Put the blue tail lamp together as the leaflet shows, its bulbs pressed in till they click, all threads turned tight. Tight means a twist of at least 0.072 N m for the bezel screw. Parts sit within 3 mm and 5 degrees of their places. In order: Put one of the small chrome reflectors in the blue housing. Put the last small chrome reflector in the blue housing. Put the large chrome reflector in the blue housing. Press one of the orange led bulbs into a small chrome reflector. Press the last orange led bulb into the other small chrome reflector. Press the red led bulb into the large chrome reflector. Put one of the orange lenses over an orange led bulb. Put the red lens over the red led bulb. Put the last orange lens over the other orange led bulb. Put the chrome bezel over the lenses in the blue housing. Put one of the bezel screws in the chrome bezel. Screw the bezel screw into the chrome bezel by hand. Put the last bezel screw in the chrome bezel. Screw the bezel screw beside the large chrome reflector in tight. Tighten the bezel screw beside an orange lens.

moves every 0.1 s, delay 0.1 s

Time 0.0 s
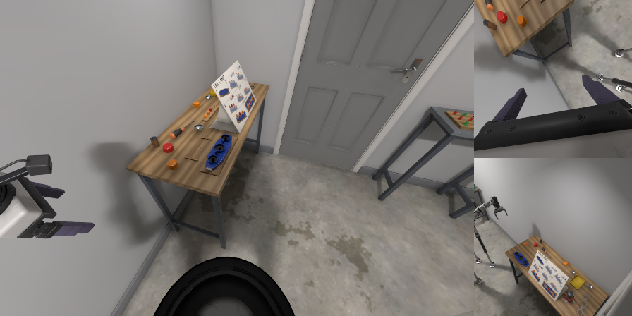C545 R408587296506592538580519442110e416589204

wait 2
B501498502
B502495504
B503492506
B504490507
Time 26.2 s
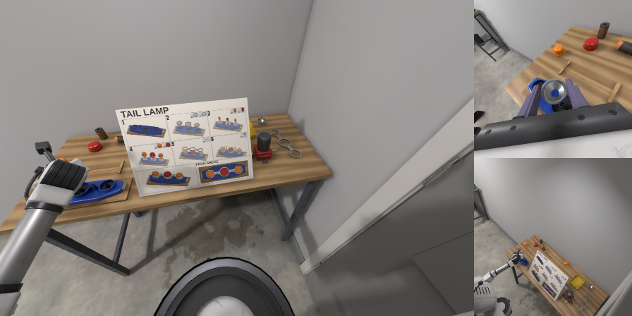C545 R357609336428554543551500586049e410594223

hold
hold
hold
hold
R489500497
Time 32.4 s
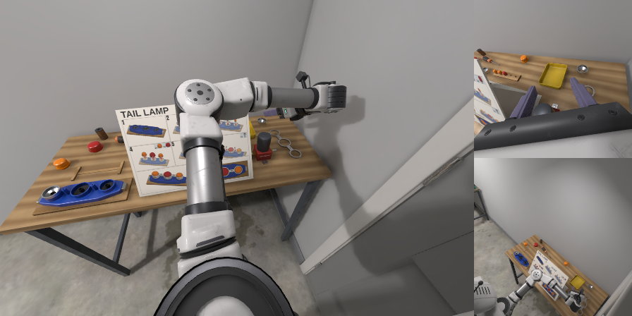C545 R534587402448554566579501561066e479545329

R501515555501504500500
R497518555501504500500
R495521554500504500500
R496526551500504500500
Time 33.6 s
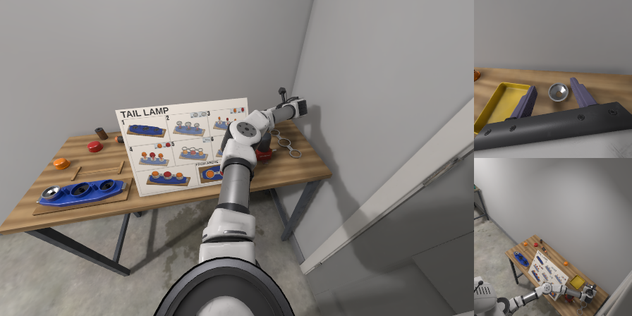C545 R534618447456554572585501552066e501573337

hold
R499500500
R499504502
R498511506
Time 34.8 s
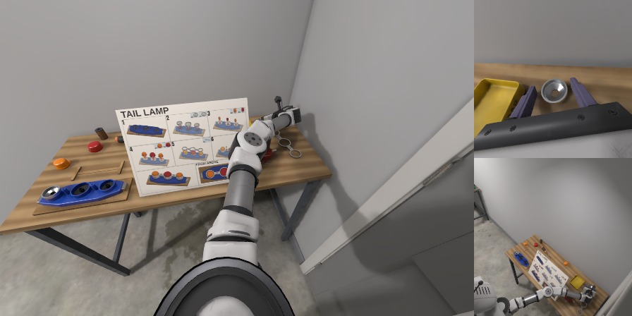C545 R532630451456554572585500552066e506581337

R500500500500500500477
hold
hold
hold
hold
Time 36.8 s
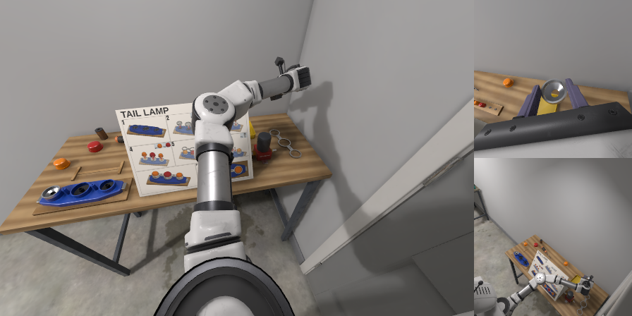C545 R522584435453554570583499556049e483552332

R474464464499498500500e463483484
R470468464500497500500e462488483
R467471463500497500500e461493482
R465474462e461492479
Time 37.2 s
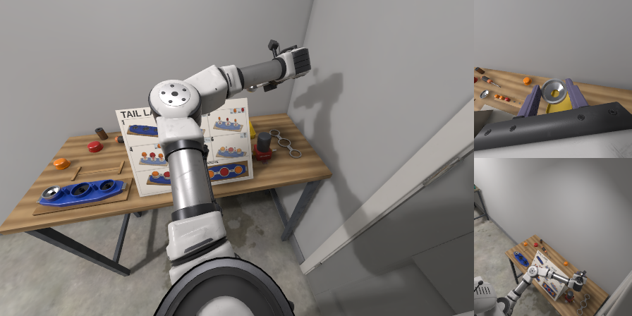C545 R511568420451554569581499558049e467544326

R461478462499497500500
R459483462
R458487463499497500500
R456490464
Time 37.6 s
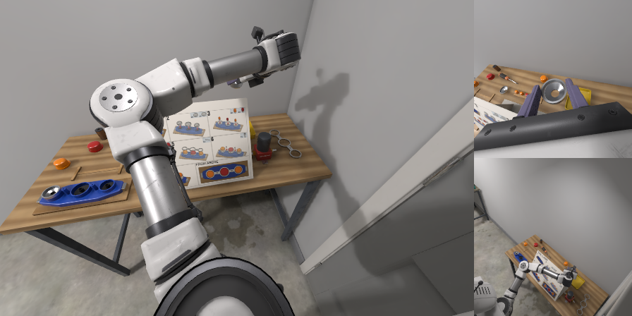C545 R495558403449554567580499560049e450539315

R454494465500498499500
R453497465500498499500
R452501466499497500500
R452503467499497500500
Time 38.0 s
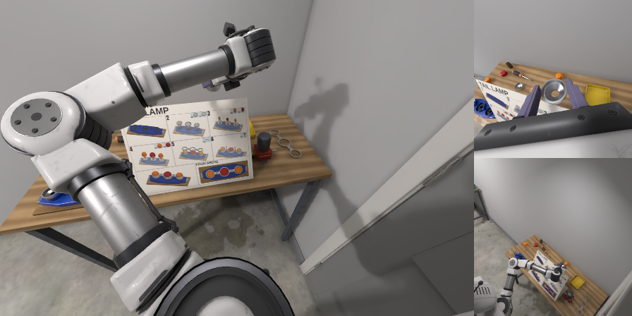C545 R479555390448554566578499562049e433538299

R451506468
R451508469500498499500
R451510470500497500500
R451512471e477515451
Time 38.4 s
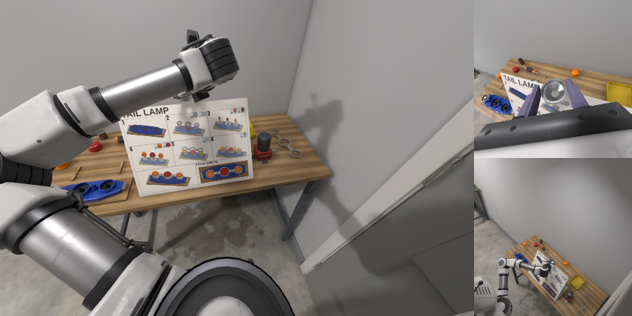C545 R456557375446554565576499565049e419543281

R452515473500498500500e480516449
R452517474500498499500
R452520475499498500500
R452522477499498500500
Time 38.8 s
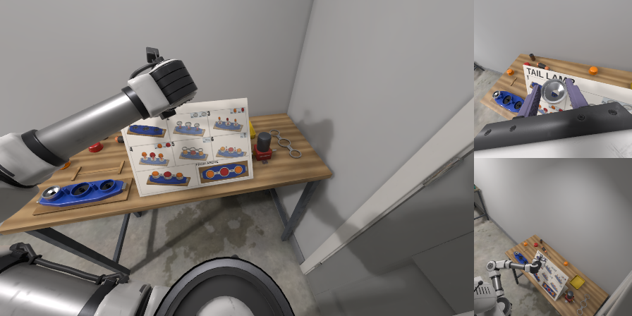C545 R435563363444554563574499567049e410551259

R453524478500498500500
R453526479500498500500
R454528480500498500500
R455530481500498500500
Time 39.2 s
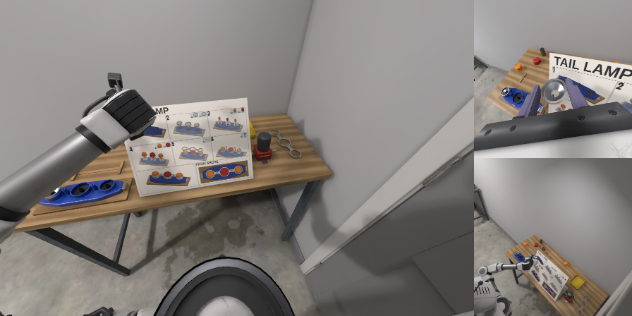C545 R414573354442554561572499569049e406562241

R457533482500498500500
R459535483500498500500
R462539484500498500500e505525472
R465542486
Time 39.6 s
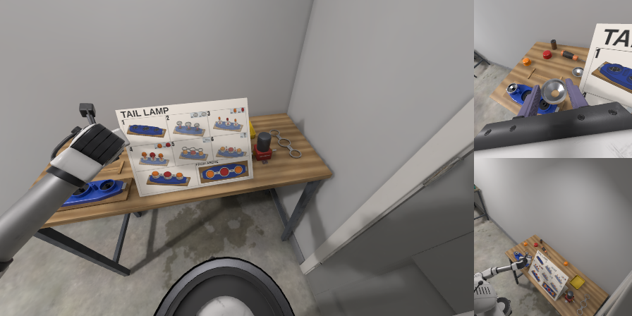C545 R395587346440554559570499571049e407575226

R473545489500498500500
R481545491
R489536495
R495524498500499500500
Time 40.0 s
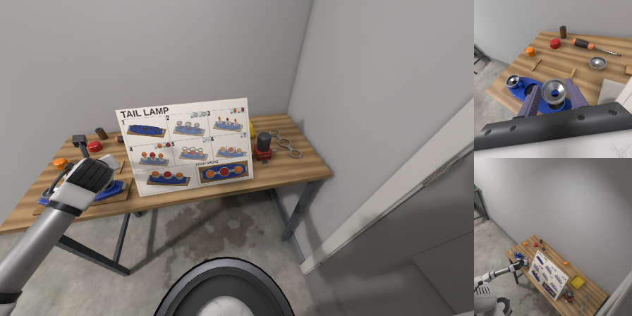C545 R383606341439554558568499573049e410587218

R499512499
hold
hold
R500500500
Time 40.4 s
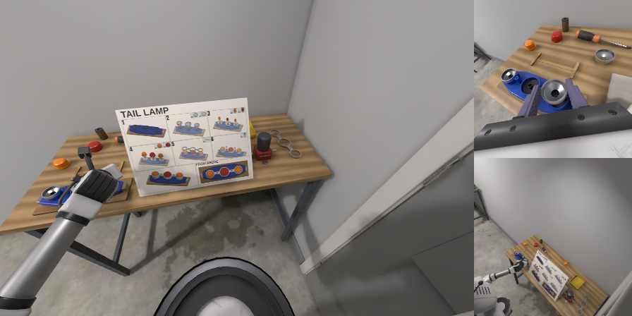C545 R382612341438554557568499574049e411591218

R500502500
R501508500
R502514499500501501500
R501515500e502507497
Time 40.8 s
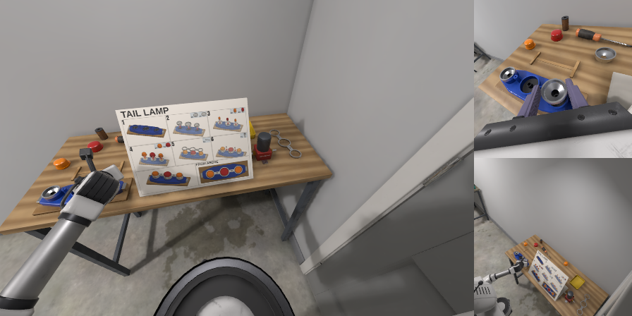C545 R382614341438554557568499574049e411592218

R500513500500500501500e501505498
R500511500
R501510500
hold
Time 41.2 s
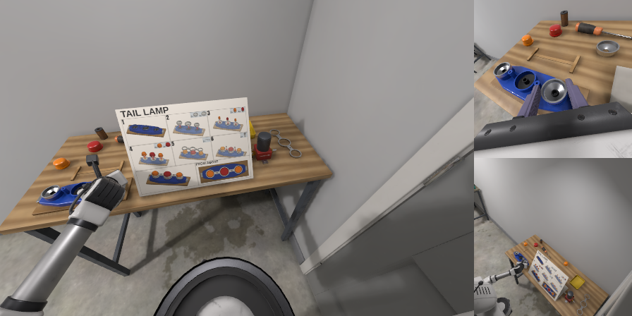C545 R382619340438553557568500573049e412595217

R500502500
hold
R500502500500500500500
hold
hold
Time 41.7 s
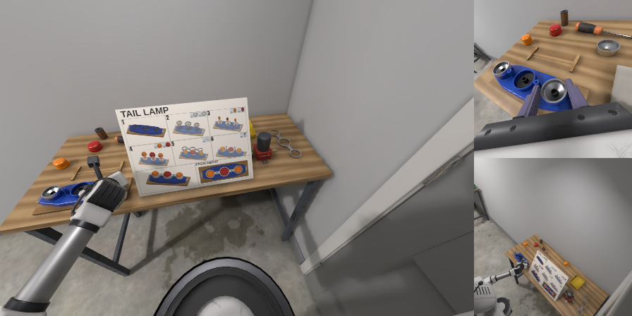C545 R382620340438553558568500573049e412596217

R500500500500500500500
hold
hold
hold
R500500500500500500510
R500500500500500500508
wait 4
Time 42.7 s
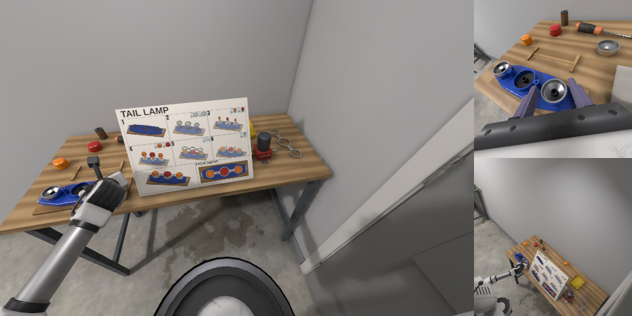C545 R382620340438553558568500573059e412596217

hold
R500493500
R499484500
R499473500
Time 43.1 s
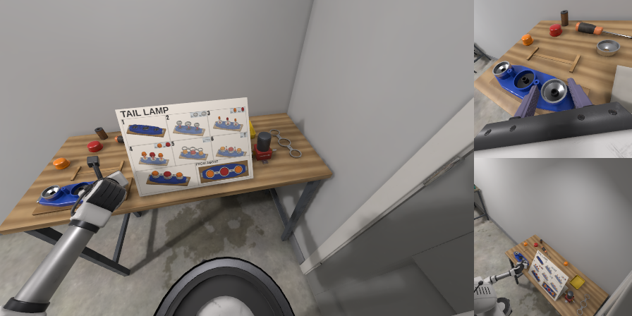C545 R382619340438553558568500573057e412596217

R500467500
R500469500e496477502
R499477500e498483501
R499487500e499491501
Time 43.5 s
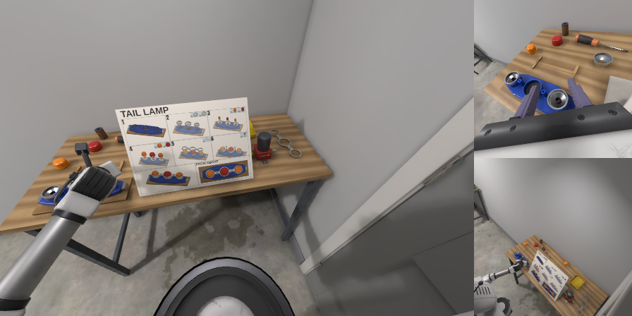C545 R382607340438553558568500573057e410588217

hold
hold
hold
hold
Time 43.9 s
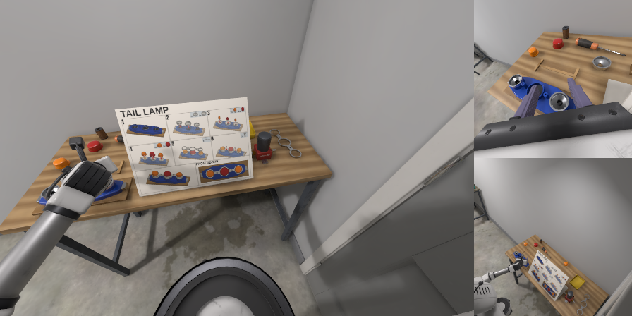C545 R382604340438553558568500573057e410586218

B500501500
B500504500
B501508500
B501512500
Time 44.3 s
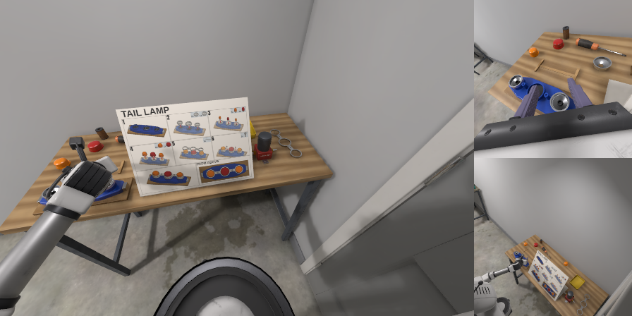C545 R382604340438553558568500573057e410586218

B501516500
B502519500
B502522501
B502525501
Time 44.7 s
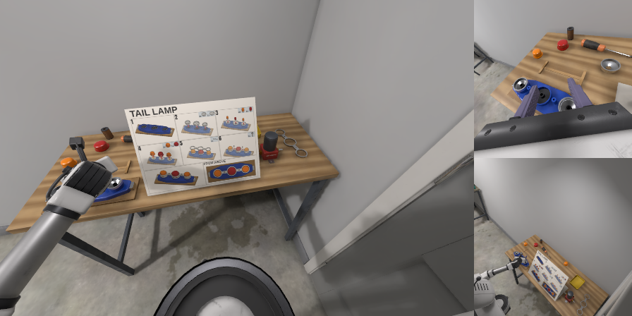C545 R382604340438553558568500573057e411586218

B502528501
B503531500
B503533500
B503536500
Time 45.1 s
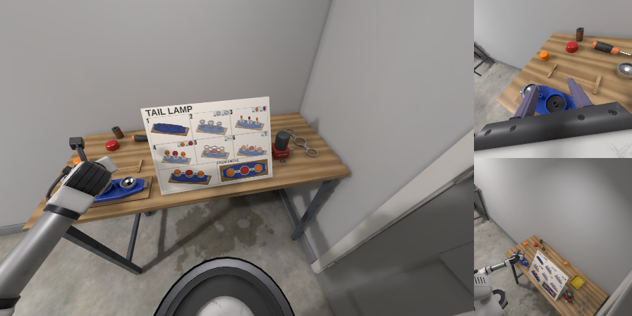C545 R382604340438553558568500573057e410586218

B503538501
B504540501
B504542501
B504543500
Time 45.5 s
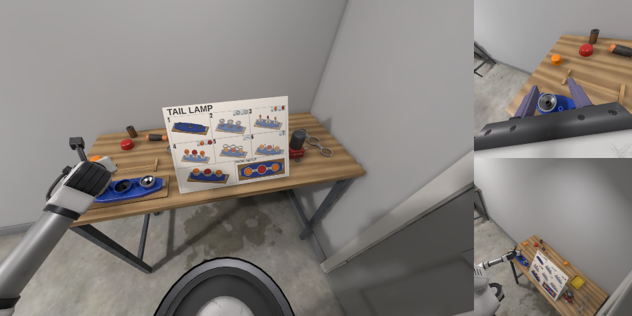C545 R382604340438553558568500573057e412586218

B503544501
B504545501
B504546501
B504546500
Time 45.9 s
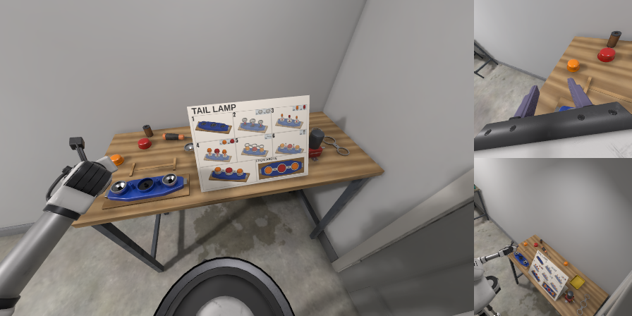C545 R382604340438553558568500573057e412586218

B504546501
B504545501
B504545501
B504544500
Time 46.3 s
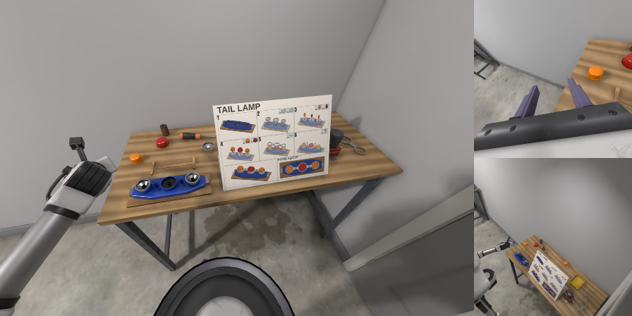C545 R382604340438553558568500573057e413586218

B503542500
B503541501
B503539501
B503537501
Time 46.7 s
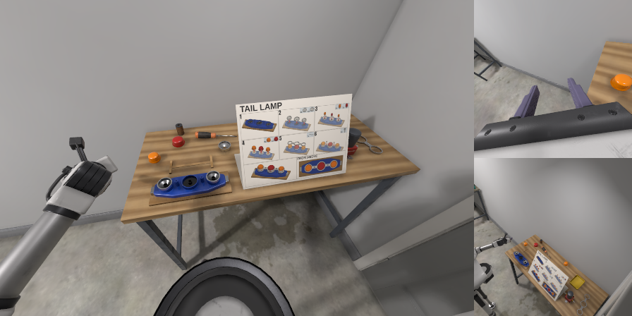C545 R382604340438553558568500573057e412586218

B503535500
B503533500
B503530500
B503526501
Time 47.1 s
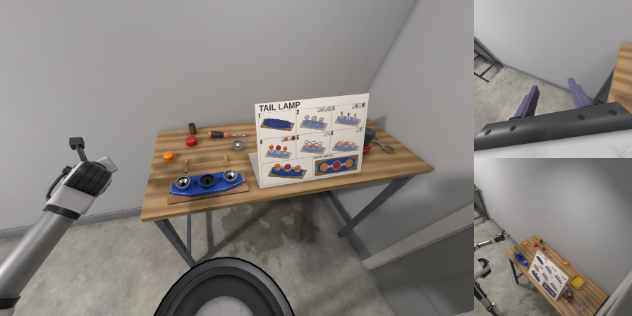C545 R382604340438553558568500573057e410586218

B502523501
B501520501
B501517500
B501514500
